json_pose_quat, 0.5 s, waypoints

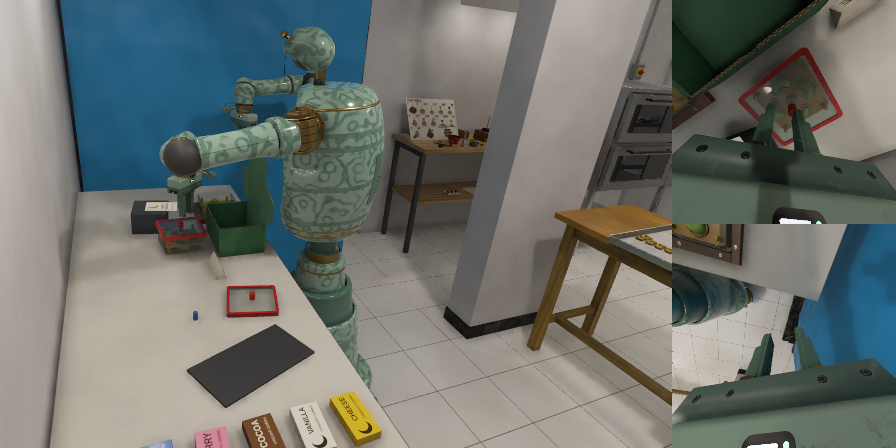R 422 -340 219, 1 0 -100, 88 -48 0, 31. L 417 191 117, 1 0 -100, 18 98 0, 25. Base. Camera -213 1455 715, 11 -91 -40, -98 -16 10
{"right": {"position": [0.422, -0.340, 0.219], "rotation": [0.000, -0.860, -0.510, -0.004], "gripper": 0.031}, "left": {"position": [0.417, 0.191, 0.117], "rotation": [0.003, 0.092, 0.996, 0.000], "gripper": 0.025}, "base": [0.000, 0.000, 0.000]}

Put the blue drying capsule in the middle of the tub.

{"right": {"position": [0.422, -0.339, 0.220]}, "left": {"position": [0.334, 0.366, 0.104], "rotation": [0.001, -0.154, 0.988, 0.004]}}
